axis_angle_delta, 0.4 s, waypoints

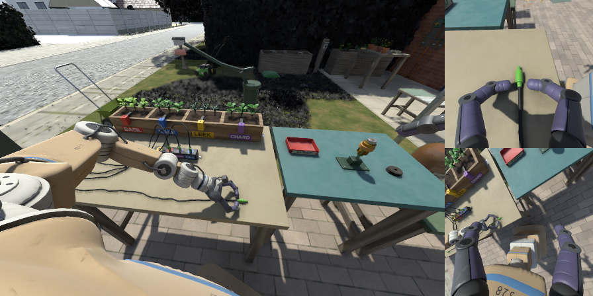R 360 -178 1218, 37 24 -90, -13 -94 -31, 126, tips 0 -74 146, 0 74 147. L 388 126 814, 33 -74 -59, -91 -41 0, 24, tips 0 21 130, 0 -20 131. Base. Head 29 42. Camera 96 41 1359, 65 35 -67, 48 -88 0

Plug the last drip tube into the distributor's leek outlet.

right position: 0.0 0.0 0.0
left position: 0.3 -0.7 -1.2; rotation: 0.37 0.90 0.22 0.1; gripper: 2.4; thumb: 0.0 0.0 0.0; index: 0.0 0.0 0.0
base: 0.0 0.0 0.0
